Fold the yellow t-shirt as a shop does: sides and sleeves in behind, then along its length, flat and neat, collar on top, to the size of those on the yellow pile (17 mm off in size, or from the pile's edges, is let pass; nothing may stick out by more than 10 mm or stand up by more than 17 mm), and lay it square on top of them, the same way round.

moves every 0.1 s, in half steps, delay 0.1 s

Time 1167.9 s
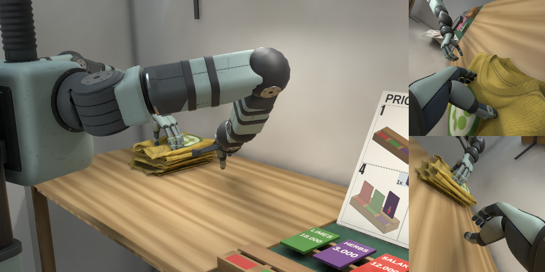C514 R504600601498588547497453588028t513519604i518560605m503560605r490560602e521530500 L464600644501600499439502579080t513507603i518411604m504410606r489410602e404535625

Li500502501
Li500504501
Li500505502
Li500505501
Li500505501
Lt501499500i500505501
Li500504501m500501500
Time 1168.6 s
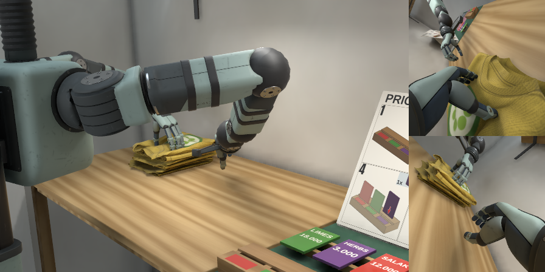C514 R504600601498588547497453588028t513519604i518560605m503560605r490560602e521530500 L464600644501600499439502580080t513507603i517417605m504410605r489410602e404535625

L495498497i500504501
L494492496i500504501
L494488496t501499500i500504501
L494486496
L494488496t499502501i500501501m500499500
L494490496t499504501i500493499
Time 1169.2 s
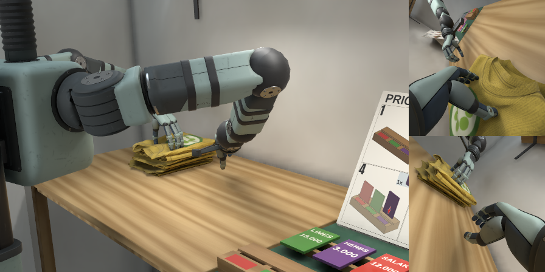C514 R504600601498588547497453588028t513519604i518560605m503560605r490560602e521530500 L463598644501600499439502580077t514506603i517421607m504411605r489410602e404533625

Li500491498
L494498494i500492498
L492500490e502486499
L490498489i500497499e501476497
L490498489
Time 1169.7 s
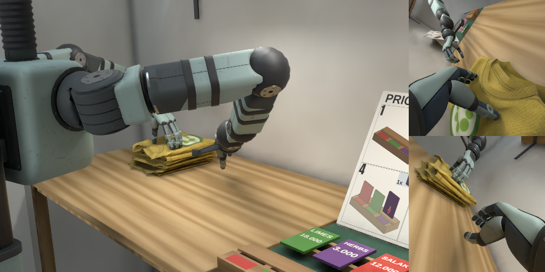C514 R504600601498588547497453588028t513519604i518560605m503560605r490560602e521529500 L463597643501600499439502579080t513510603i517413605m504410605r489410602e404530625

L487500487
L487498487
L487498487500502500500
L487500487
L488500489
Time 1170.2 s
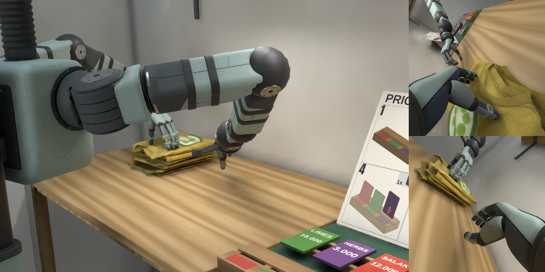C514 R504600601498588547497453588028t513519604i518560605m503560605r490560602e521529500 L460597640501600499440502580080t513510603i517411604m504410605r489410602e405523623

L488498489
L488498489
L488498489
L488498489
L488500489
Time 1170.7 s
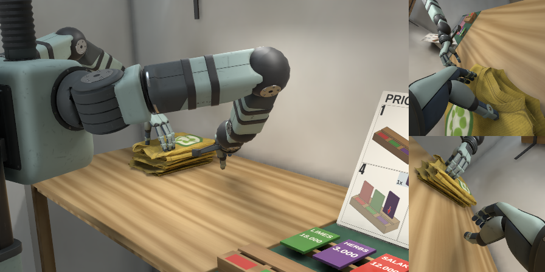C514 R504600601498588547497453588028t513519604i518560605m503560605r490560602e521529500 L458597638501600499440502580080t513510603i517410604m504410605r489410602e406519621

L488500489e495486497
L489498491
hold
L495496497
L497494497500498500500
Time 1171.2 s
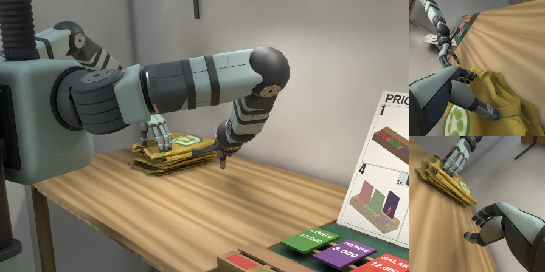C514 R504600601498588547497453588028t513519604i518560605m503560605r490560602e521529500 L456597636501600499440502580080t513510603i517410604m504410605r489410602e406515619

L497488497500496500500
L497484497500496500500
L497482499500496500500
L499484498500494500500
L500484500500490500500
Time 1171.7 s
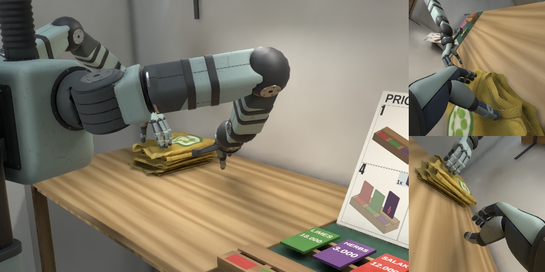C514 R504600601498588547497453588028t513519604i518560605m503560605r490560602e521529500 L455593636501600499437502578080t513510603i517410604m504410605r489410602e406512618

L503484501502488499500
L504484505502484499500
L506484506501482502500
L509484508501480502500
L510482509503476501500
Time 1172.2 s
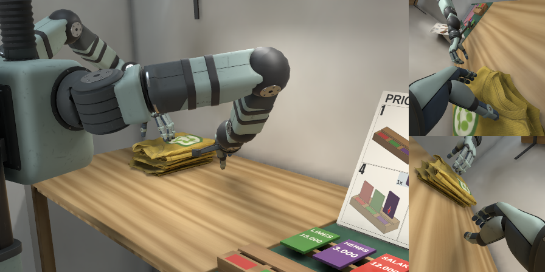C514 R504600601498588547497453588028t513519604i518560605m503560605r490560602e521529500 L457589638500600500427500568080t513510603i517410604m504410605r489410602e405507616

L512482511503472501500
L514482510503472501500
L515482512501470502500
L515482514501468502500
L512488511503476501500
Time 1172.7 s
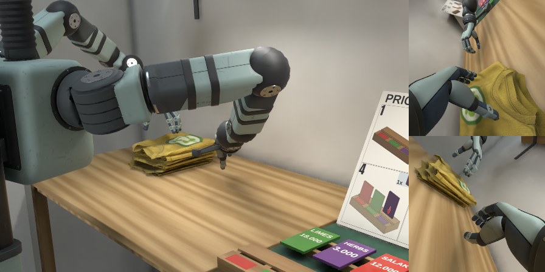C514 R504600601498588547497453588028t513519604i518560605m503560605r490560602e521529500 L461585641498600501411498546080t513510603i517410604m504410605r489410602e405502612

L503494503503490501500
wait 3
L497498499
hold
L500498500
hold
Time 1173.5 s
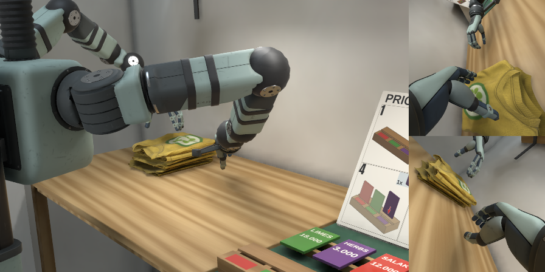C514 R504600601498588547497453588028t513519604i518560605m503560605r490560602e521529500 L463584642497600502408496539080t513510603i517410604m504410605r489410602e406500610

hold
Lt505501500i500502501m500502500r500502500
Lt517510496i501502501m500514501r500509501
Lt516514493i501513504m499517501r499517503
Lt517513492i502517504m499514501r498517502
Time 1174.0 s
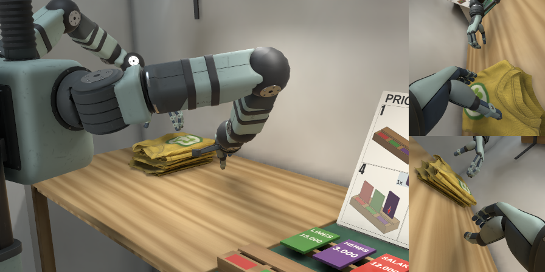C514 R504600601498588547497453588028t513519604i518560605m503560605r490560602e521529500 L463584643497600502408496539080t523514602i518412605m504417606r489415603e406500611

Lt519507492i501517503m499512501r499516501
Lt518503493i500517501m500511500r500516499
Lt517501493i499515500m500511500r501515498
Lt516499493i499514499m500512500r501514498
Lt514499493i499511498m500511499r501511498
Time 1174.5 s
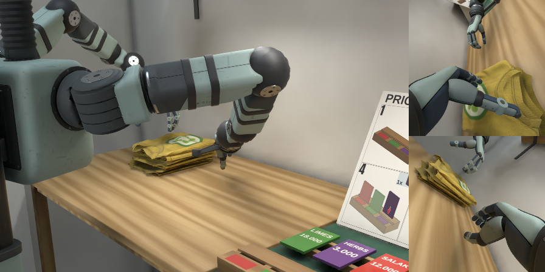C514 R504600601498588547497453588028t513519604i518560605m503560605r490560602e521529500 L463584643497600502408496539074t549524591i518438608m503436607r488441603e406500611

Lt513498494m501511499r501507499
Lt513498492i500505498m501508498
Lt513498492i500504499
L498498501500498500500t513499489
L503498503500492500500t512498489m500501500
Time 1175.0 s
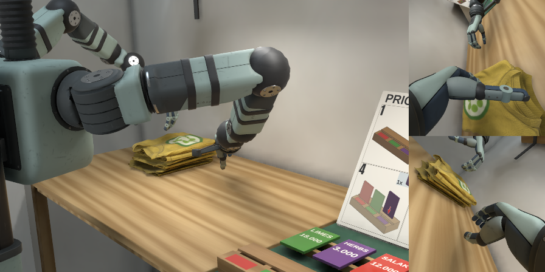C514 R504600601498588547497453588028t513519604i518560605m503560605r490560602e521529500 L463584643497600502408496539054t570516582i518449606m504449605r490449602e406500611

L511498507499486498500t512501485
L516500509499482498500t511498486
L518500511500480500500t510496487
L521498512500476500500t509495489
L521498512500474500500t507496490
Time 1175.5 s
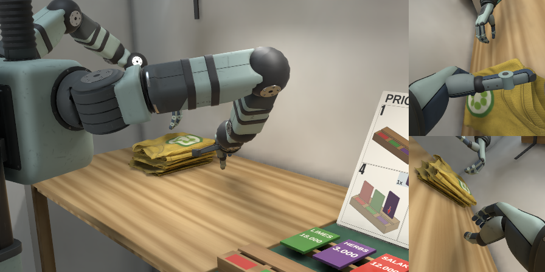C514 R504600601498588547497453588028t513519604i518560605m503560605r490560602e521529500 L467584645496600501403496524050t588513563i518450606m504450605r490449602e407500610

L522498514500474500500t507496490
L523498513499474498500t507496486
L526498514501472497500t506496487
L525498517502472499500t505498483
L526498514500472500500t504498482
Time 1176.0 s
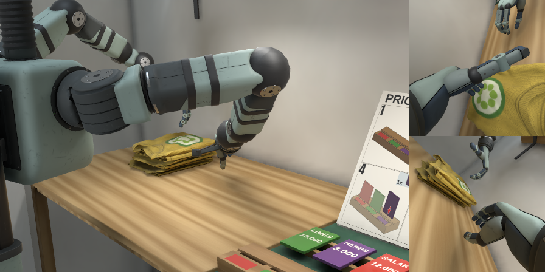C514 R504600601498588547497453588028t513519604i518560605m503560605r490560602e521529500 L474584650496600500400496499038t599501548i518450606m504450605r490449602e410501608

L526498514500472500500t504496483
L525498517502474499500
L524498515499474498500
L523500513499476498500
L522504516500476500500
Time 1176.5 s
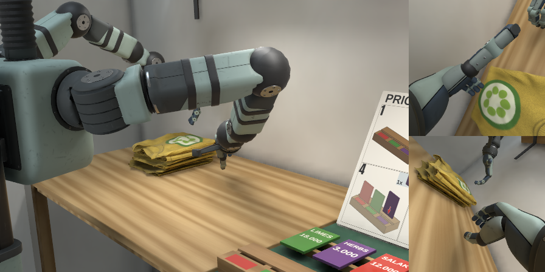C514 R504600601498588547497453588028t513519604i518560605m503560605r490560602e521529500 L482584654497600498404496474031t603494530i518450606m504450605r490449602e413503606

L522506516500476500500
L522508514500478500500
L519510513500480500500
L516510511500482500500
L516510511500482500500
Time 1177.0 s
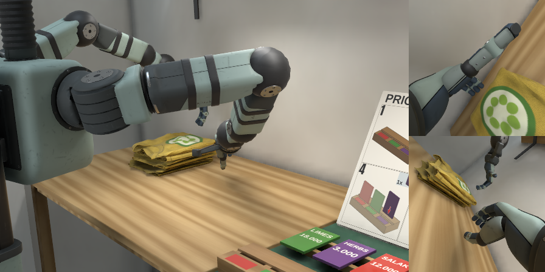C514 R504600601498588547497453588028t513519604i518560605m503560605r490560602e521529500 L488587658496600497411495454032t603495529i518450606m504450605r490449602e418509605

L516512509500484500500
L513510508500486500500
L511508509500488500500
L509508508500488500500
L508508504500490500500
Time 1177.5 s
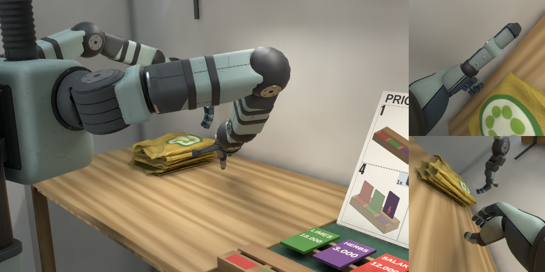C514 R504600601498588547497453588028t513519604i518560605m503560605r490560602e521529500 L493590661496600497418495442032t603495529i518450606m504450605r490449602e421516606

L503504501
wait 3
Lt500501499
L496498499
hold
L496498501
hold
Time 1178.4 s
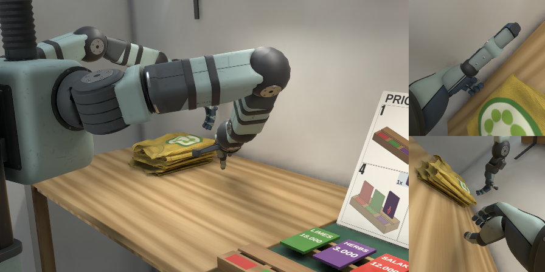C514 R504600601498588547497453588028t513519604i518560605m503560605r490560602e521529500 L494591662496600497420494440032t603494529i518450606m504450605r490449602e422519606

L496498499
L495498497
L495502497
L497508499
L497514499
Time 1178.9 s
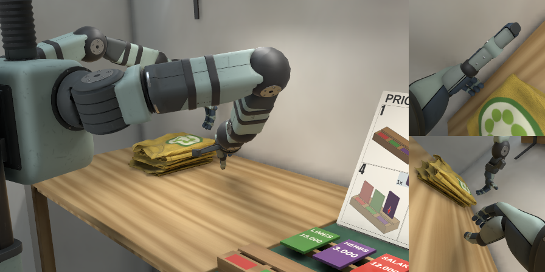C514 R504600601498588547497453588028t513519604i518560605m503560605r490560602e521529500 L494591662496600497420495440032t603495529i518450606m504450605r490449602e422519606

L496516499
L496518499
L496518499
L496518499
L497518497
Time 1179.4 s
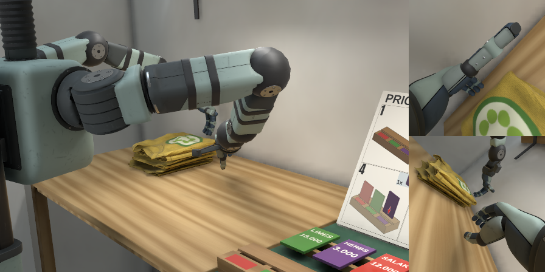C514 R504600601498588547497453588028t513519604i518560605m503560605r490560602e521529500 L494596662496600497420494440032t603495529i518450606m504450605r490449602e422522606

L497518497
L497518499
L496516499
L496516499
L495516497
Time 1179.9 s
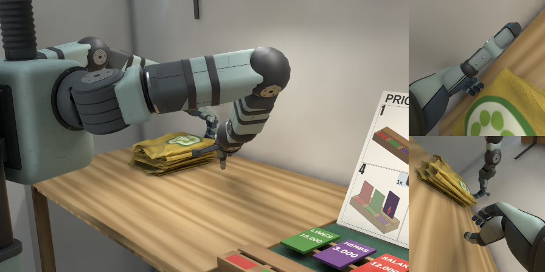C514 R504600601498588547497453588028t513519604i518560605m503560605r490560602e521529500 L494601662496600497420495440033t603495529i518450606m504450605r490449602e423525607

L495516497
L492512496
L492508496
L492502496
L492500494
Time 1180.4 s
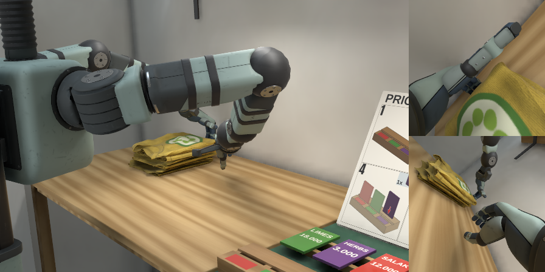C514 R504600601498588547497453588028t513519604i518560605m503560605r490560602e521529500 L494605662496600497420495440033t603496528i518450606m504450605r490449602e423527607

L492498494
L492500494
L491498492i500500499
L489498493
L489498493
